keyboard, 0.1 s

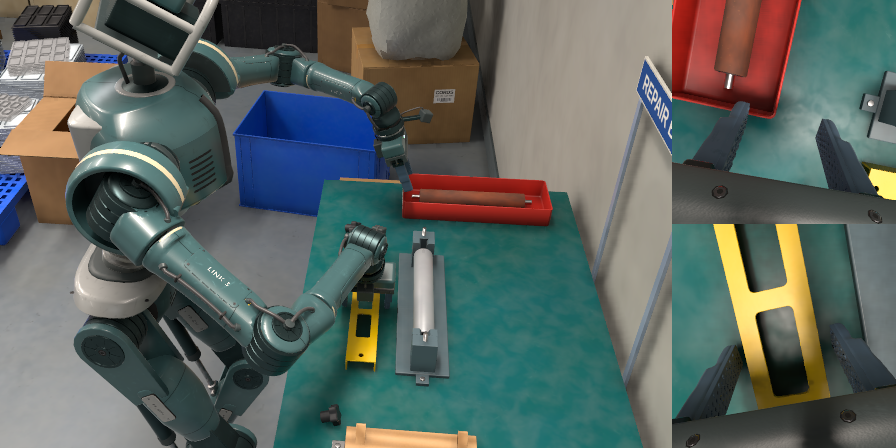R 66 1008 1122, 3 94 33, 100 0 -8, 76. L 169 906 1430, 35 94 -2, -8 1 -100, 58. Base. Camera 1827, 0 59 81, 100 0 0

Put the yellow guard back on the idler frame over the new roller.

R> x35
